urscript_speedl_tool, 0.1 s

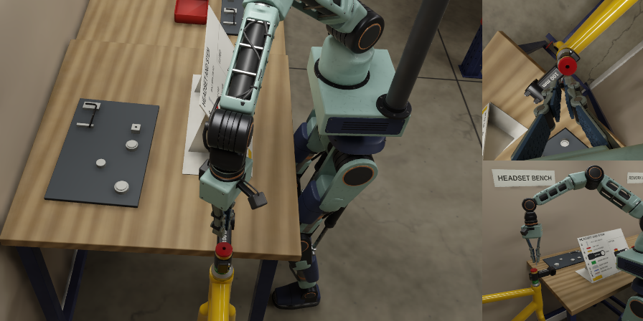R 36 939 644, 0 100 1, -50 1 -86, 8. Base. Camera 1167, 6 75 66, 100 -8 0

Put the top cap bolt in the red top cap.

speedl(in_tool([0.063, 0.042, 0.014, -0.03, -0.07, -0.36]), a=5)
rq_move(255)
set_base([0.000, 0.000, 0.00])
